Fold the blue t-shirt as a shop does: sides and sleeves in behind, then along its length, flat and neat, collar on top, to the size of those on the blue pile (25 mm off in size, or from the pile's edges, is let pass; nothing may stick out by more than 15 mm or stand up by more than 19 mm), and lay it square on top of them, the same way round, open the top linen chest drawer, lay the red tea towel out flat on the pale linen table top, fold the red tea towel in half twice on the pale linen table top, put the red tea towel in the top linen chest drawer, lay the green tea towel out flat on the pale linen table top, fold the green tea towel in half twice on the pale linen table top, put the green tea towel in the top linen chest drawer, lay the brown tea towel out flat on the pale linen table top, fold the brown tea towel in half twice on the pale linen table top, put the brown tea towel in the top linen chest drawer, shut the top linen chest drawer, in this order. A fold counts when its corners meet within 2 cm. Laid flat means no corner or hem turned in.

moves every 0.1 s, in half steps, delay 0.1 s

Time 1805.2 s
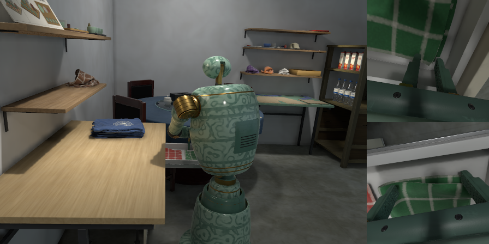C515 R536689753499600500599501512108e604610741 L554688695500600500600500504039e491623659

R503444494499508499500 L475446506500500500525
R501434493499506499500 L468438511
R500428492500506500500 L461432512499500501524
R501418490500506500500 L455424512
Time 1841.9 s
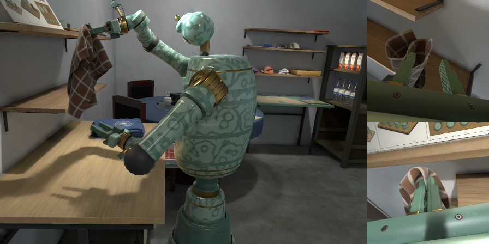C515 R400491543408528474473500596002e457497626 L413582525411469534465500406043e471580438

L474496519503488511500
L468494525503486514500
L469494521503486514500
L472494518503486514500
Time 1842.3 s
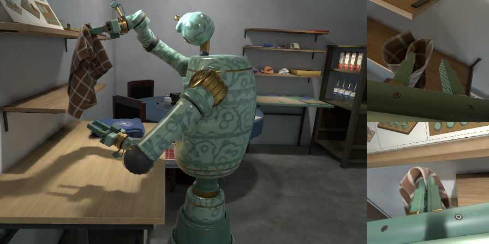C515 R400491543408528474473500596002e457497626 L406582530412460525473499404043e469584448

L472492515505486513500
L472492512505486513500
L475492509503486511500
L473490508502492507500
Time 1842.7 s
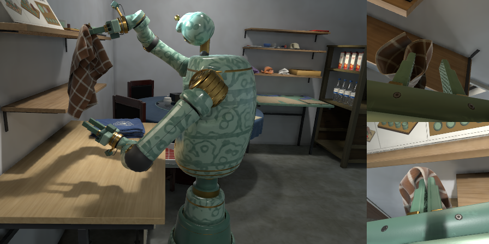C515 R400491543408528474473500596002e457497626 L400580532414451514484500401043e468587458

L472488506
L469484504
L469480504500500500497
L470478505500500500497
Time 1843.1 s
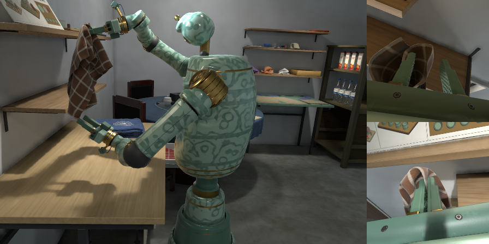C515 R400491543408528474473500596002e457497626 L393577533414450513485500401042e465585461

L475482503
L482484502
L490488502
L496494502
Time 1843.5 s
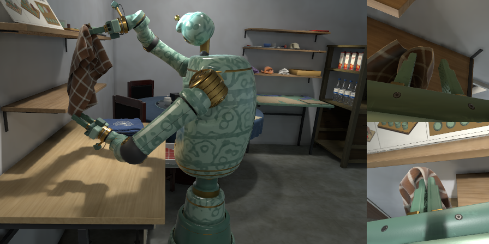C515 R400491543408528474473500596002e457497626 L389574534414450513485500401040e462583462

hold
hold
L501498499500500500487
hold
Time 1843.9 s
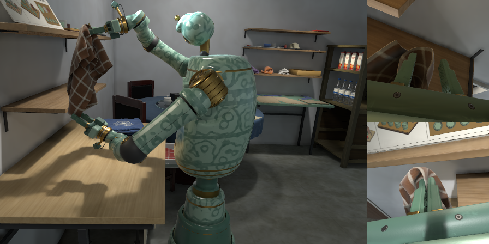C515 R400491543408528474473500596002e457497626 L389574534414450513485500401027e462583462

hold
hold
L500500500500500500486
hold
hold
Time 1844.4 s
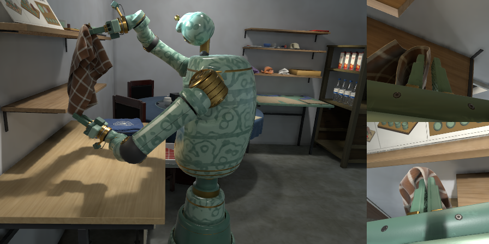C515 R400491543408528474473500596002e457497626 L389574534414450513485500401013e462583462

L503498500500500500493
L503498500500500500493
L500500500500500500495
L500500500
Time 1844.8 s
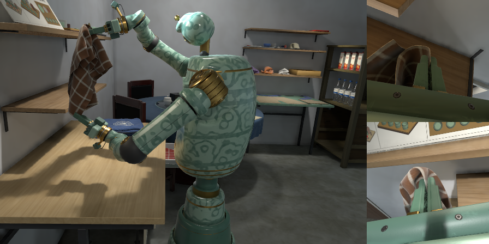C515 R400491543408528474473500596002e457497626 L389574534414450513485500401002e462583462

hold
hold
hold
hold
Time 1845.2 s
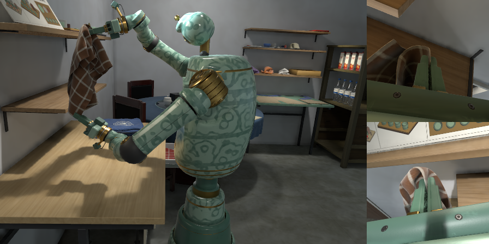C515 R400491543408528474473500596002e457497626 L389574534414450513485500401002e462583462

hold
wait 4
B497500500
B486501501
B470501501
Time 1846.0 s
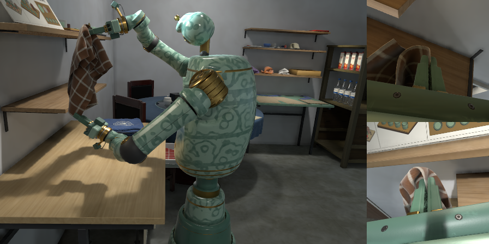C515 R401491543408528474473500596002e460497626 L390575534414451513485500401002e465583462

B457501501
B448501502
B446502502
B451502502
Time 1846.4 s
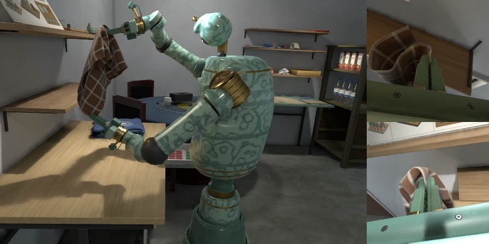C515 R423491542408527473472500596002e480497625 L412574533414450513485500401002e486583461

B461501502
B474500501
hold
hold
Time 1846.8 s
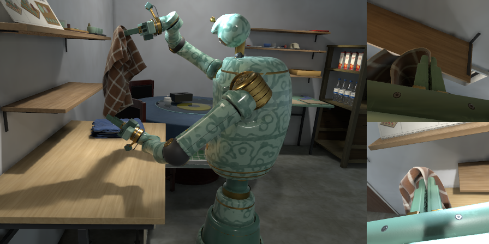C515 R435490542408527473472500596002e491497625 L424573532414450513485500401002e497583461

hold
hold
hold
hold
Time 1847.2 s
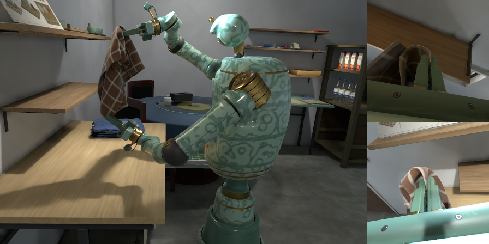C515 R434491541408527473472500596002e491497625 L423574532414450513485500401002e497583461

hold
hold
hold
hold
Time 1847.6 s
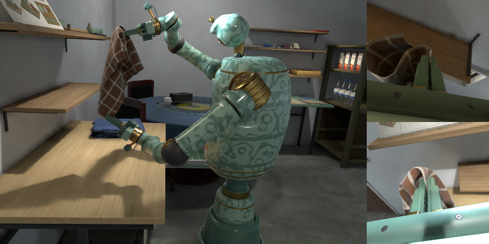C515 R434491541408528473472500596002e491497625 L423574532414450513486500401002e497583461

hold
hold
hold
hold
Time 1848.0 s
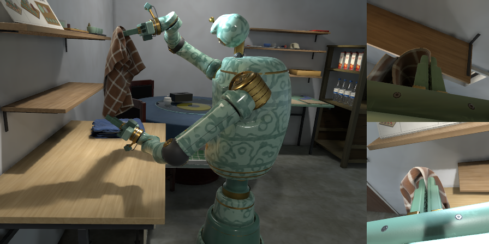C515 R434491541408528473472500596002e490497625 L423574532414450513486500401002e497583461

hold
hold
hold
hold
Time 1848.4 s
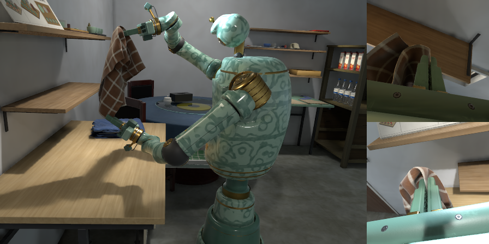C515 R434491541408528473472500596002e490497625 L423574532414450513486500401002e497583461

hold
hold
hold
hold
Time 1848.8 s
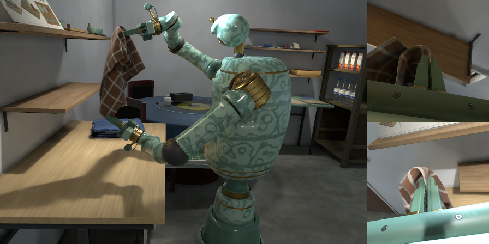C515 R434491541408528473472500596002e490497625 L423574532414450513486500401002e497583461

hold
hold
hold
hold
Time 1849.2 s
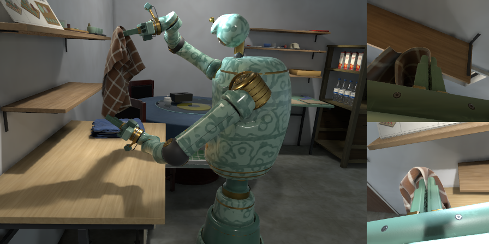C515 R434491541408528473472500596002e490497625 L423574532414450513486500401002e497583461

hold
hold
hold
hold
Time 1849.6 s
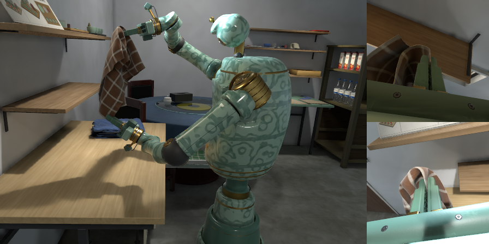C515 R434491541408528473472500596002e490497625 L423574532414450513486500401002e497583461

hold
hold
hold
hold
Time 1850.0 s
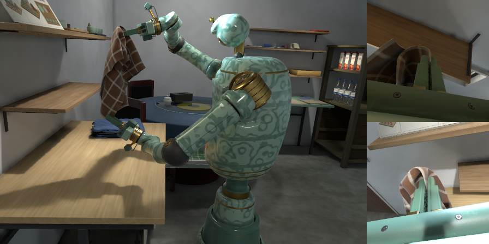C515 R434491541408528473472500596002e490497625 L423574532414450513486500401002e497583461

hold
hold
hold
hold
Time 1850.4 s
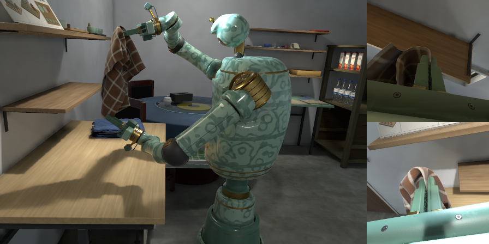C515 R434491541408528473472500596002e490497625 L423574532414450513486500401002e497583461

hold
hold
R500510503499496499500 L502500480505504491500
R500522506497494497500 L502502460511510480500
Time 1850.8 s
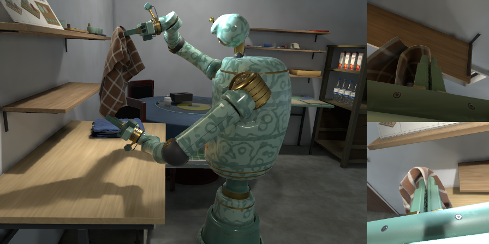C515 R434492542408528472471501596002e490497626 L423574531413452513485502401002e497582459

R500526506494492497500 L502504452514512477500
R502526504494492497500 L503502453514512477500
R500526506496492496500 L502502458512512478500
R499526507494492494500 L500500459512512478500
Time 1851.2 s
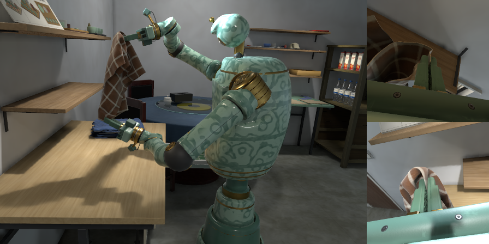C515 R434498543411529466465505594002e490503630 L423575521407466517477514404002e500580446

R497526506493492496500 L502500460514510477500
R499526504494492497500 L502500463514510477500
R500524506496492496500 L502500466514512477500e509472450
R500524506496492496500 L501498467514512477500
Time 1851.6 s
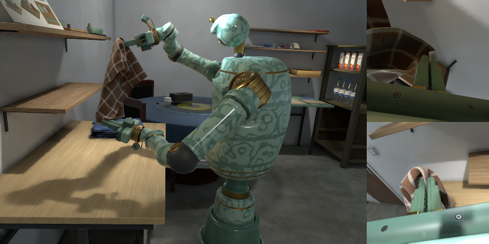C515 R433503544414530459460510591002e490509634 L424575513404481522473528408002e503576435

R499524504494492497500 L502498472514512477500
R497524506494492497500 L502498474512512478500
R497524506494492494500 L502498480512512478500
R499524504494492494500 L501496484514510477500
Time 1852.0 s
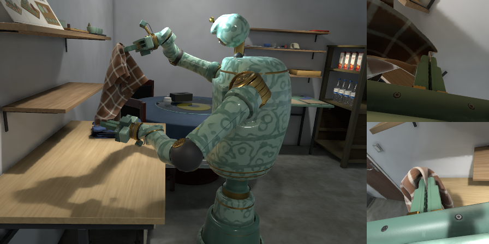C515 R432509545417531453455515588002e491514638 L424575508404494529471541414002e505570426

R497522503493494496500 L501494487519504477500
R499520504491494495500 L501492487525500477500
R499518504490494493500 L501488487528496477500
R499518504488496492500 L500482489528494477500
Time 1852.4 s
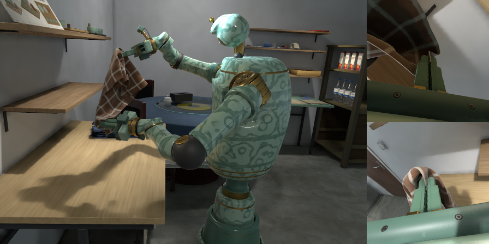C515 R432513546421531448452522585002e492519641 L424573505405505530479559422002e506567423

R496520504490496490500 L500478492529494475500
R497520503490496490500 L500476492531494477500
R497518503488496492500 L500472492529492478500
R496518504488496492500 L500468494528492477500e489480497
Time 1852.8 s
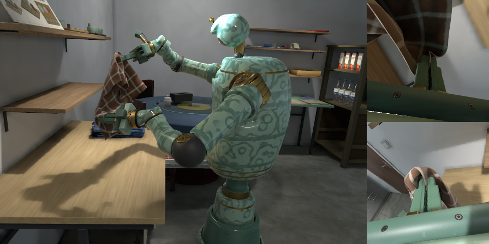C515 R431518546424532443452532582002e493523643 L424569503405515528494577437002e506566422

R496518504490496493500 L500464494529494475500
R497518503490496493500 L500464494531494477500
R497518503490496490500 L500464494529494478500
R496516504490496490500 L500462494528494477500
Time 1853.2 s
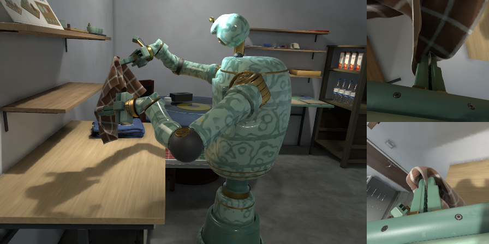C515 R430522547428532439452540578002e494526645 L423561502407526528511589455002e503561422

R496518504488496492500 L498460496529494475500
R496518502490496493500 L498460496529494475500
R497518500490496493500 L500462494529494478500
R497516500488496492500 L501462496529494478500
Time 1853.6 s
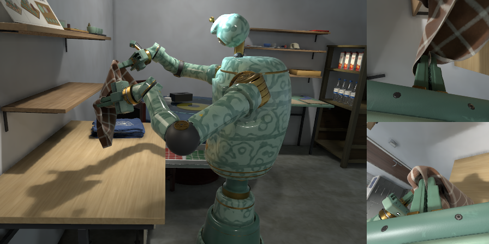C515 R429526548432531434452549573002e496530646 L423553501411535530528593475002e501556422

R497516500488496489500 L501464496531494477500
R496518502490498488500 L500462497531494477500
R496520502490500488500 L498462496529496478500
R497520500490502488500 L500460494531498479500
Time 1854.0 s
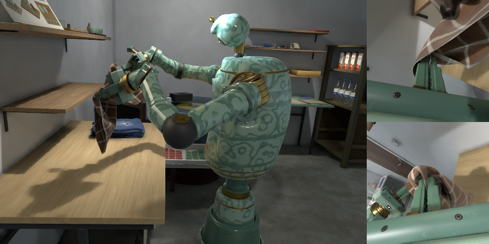C515 R428530548435532431456558568002e496533647 L423546500417542535544590497002e499552422

R497518500488502486500 L500462494533498479500
R497518500490502485500 L500460494533498479500
R497518500490502485500 L498458496532498481500
R497518500490502485500 L498460496532498481500
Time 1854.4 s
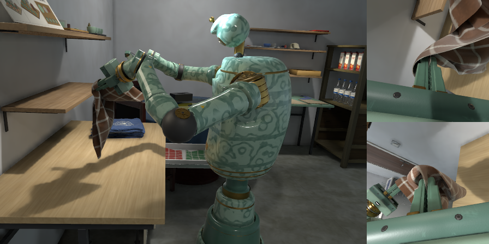C515 R427534548437533429464568564002e496535647 L422537499422545544557580518002e498547421

R497518500488502486500 L498458496532498481500
R497518500488502486500 L500458494532498481500
R497516500491502486500 L498460496531498479500
R497516500491502486500 L497460497531498479500
